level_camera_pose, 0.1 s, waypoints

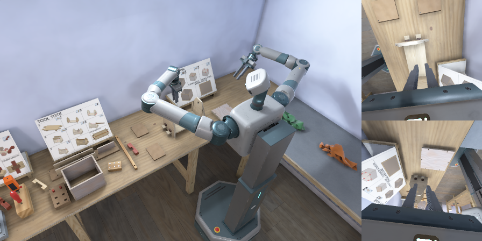R 475 1159 1644, -55 76 -33, 52 1 -85, 30. L -7 1215 1414, 6 100 5, -54 -1 84, 22. Base. Camera 2342, 2 71 70, 100 -3 0
R619790661445576467552501415030 L498804604506600505446499584022 B500500500

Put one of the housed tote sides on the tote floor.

R619790661445577467552501415030 L481804593517598512446500584022
